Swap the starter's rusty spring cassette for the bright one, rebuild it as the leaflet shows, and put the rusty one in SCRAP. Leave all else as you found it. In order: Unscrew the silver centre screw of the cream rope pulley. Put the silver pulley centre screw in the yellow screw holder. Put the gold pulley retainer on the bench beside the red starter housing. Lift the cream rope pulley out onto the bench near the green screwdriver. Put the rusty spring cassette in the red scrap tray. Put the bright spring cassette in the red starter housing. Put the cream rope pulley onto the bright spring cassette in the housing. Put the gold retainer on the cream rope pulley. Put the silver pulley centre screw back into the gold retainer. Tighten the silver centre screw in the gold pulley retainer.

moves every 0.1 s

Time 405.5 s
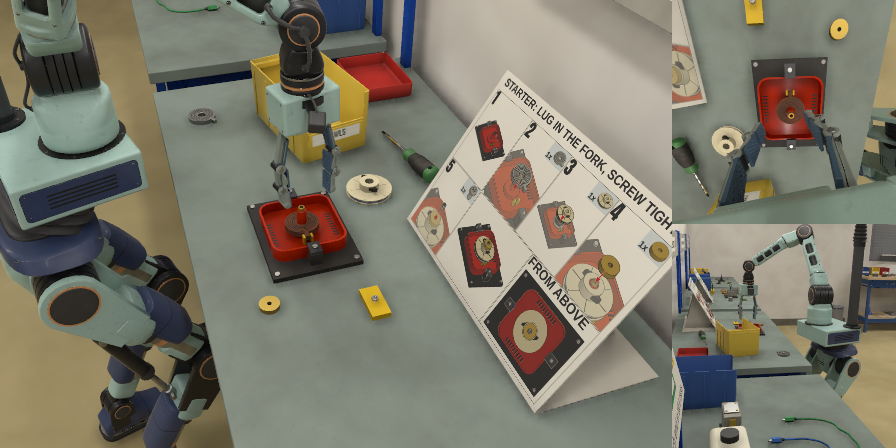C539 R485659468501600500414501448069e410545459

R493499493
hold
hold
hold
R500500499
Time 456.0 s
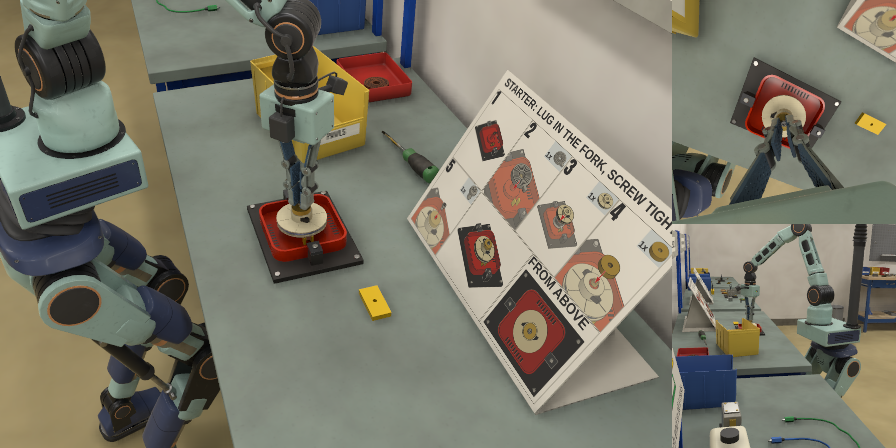C539 R484661466500600500579500439009e415538480

R500501500500555501500
R500501500500536500500
R500501500500514500507
R500501500500502500500
R500501500500498500500
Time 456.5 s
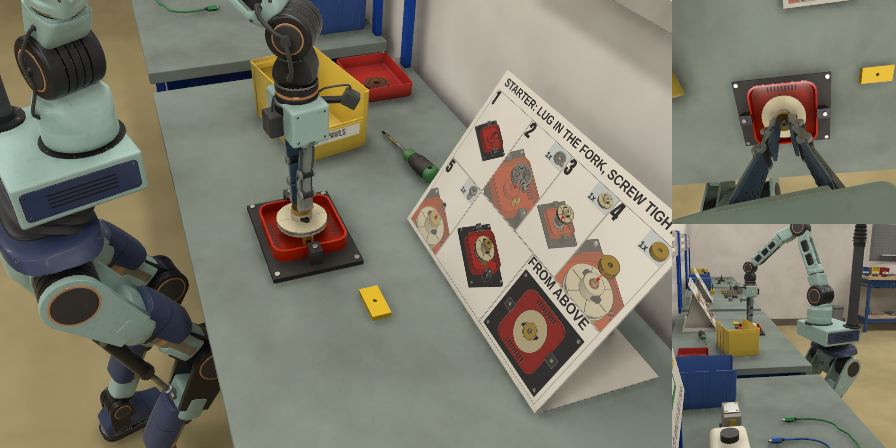C539 R484661466500600501546500411017e416538482

R500500500
hold
hold
R500500500500475500500
R500500500500450500500e497502490
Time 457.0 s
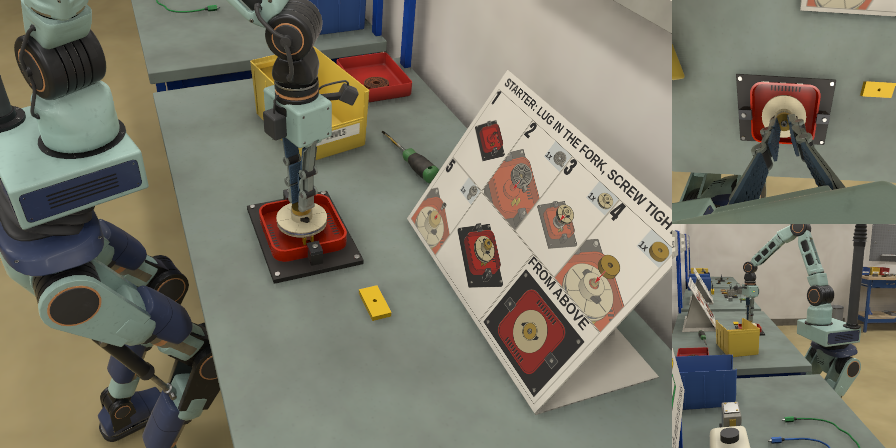C539 R484661466500600501568500426017e416538481

R500500500500441500500
R500500500500440500500
R500500500500439499500e496502487
R500500499500440499500
R500500499500440500500
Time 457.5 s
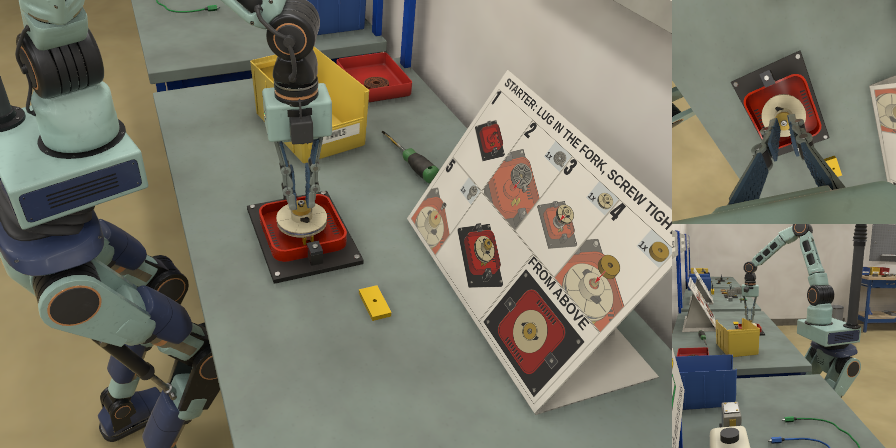C539 R484661466500600500596500529017e414539475

R500500501500440500500e496505485
R500500500500440500500
R499500499500440500500e495506481
R500500500500440500500
R500500500500440500500
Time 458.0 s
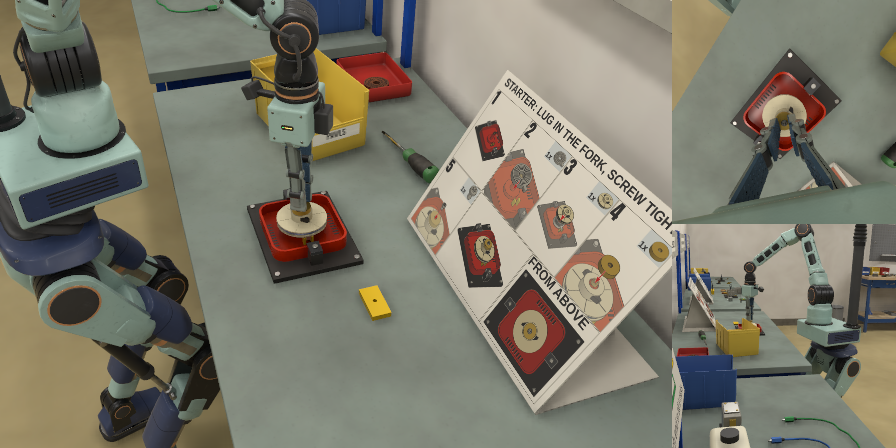C539 R484661466500600500515500599017e411541466

R500500500500440500500e495510478
R500500500500441500500
R500501500500440500500
R500500500500440500500e494515475
R500500500500440500500
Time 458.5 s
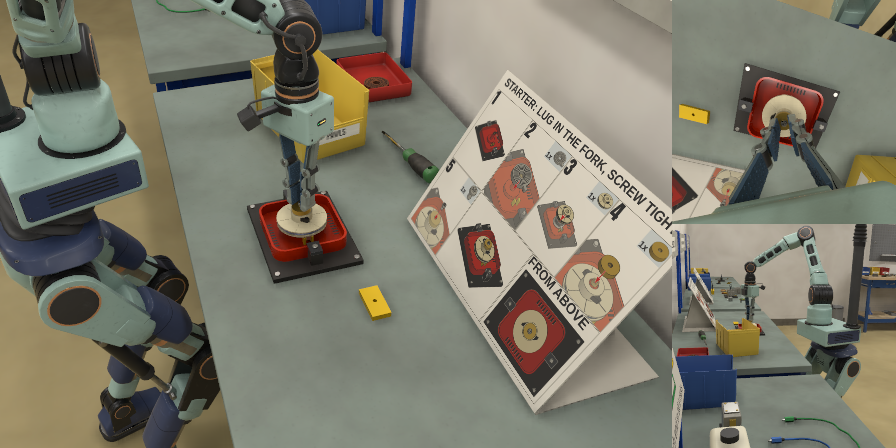C539 R484661466500600500417500557017e408547454

R500500499500440500500
R500500500500440500500e496520473
R500501500500440500500
R500501500500441500500
R500500501500441500500e497524476
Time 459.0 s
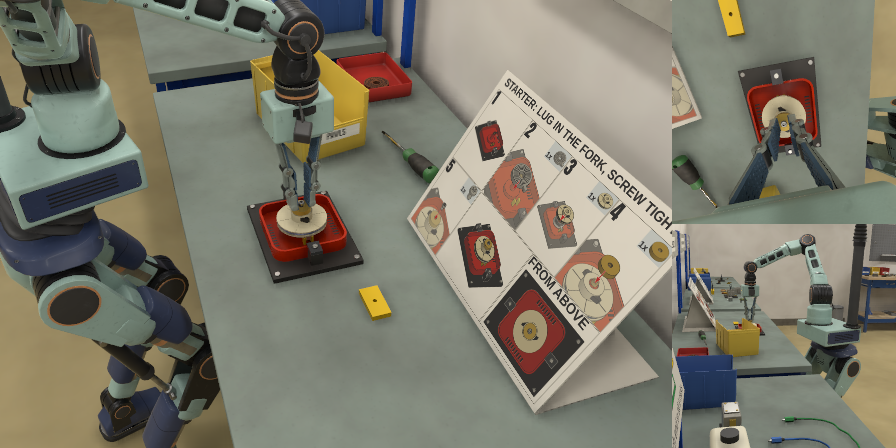C539 R484661466500600500413500450017e406558440

R500500500500440500500
R500501499500444500500
R500500500500464500500
R500500500500486500491
hold
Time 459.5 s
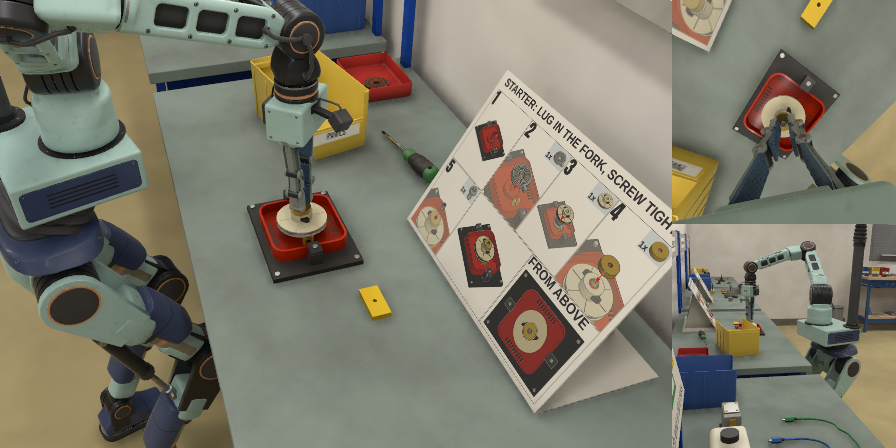C539 R484661466500600500463500407011e406567433

R500500500500501500500
R499500499500502500500
hold
R500500499500501500497
hold
R500500499500504500500
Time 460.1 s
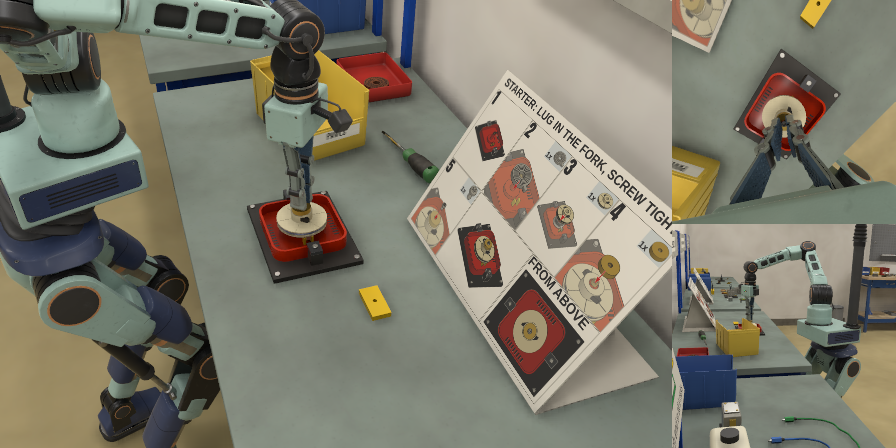C539 R484661466500600500461500408010e406567433

R499500499500525500500e500491507
R499500500500548500500
R500500500500559501500e502476521
R500500500500561501500
R500500500499560501500e503477524
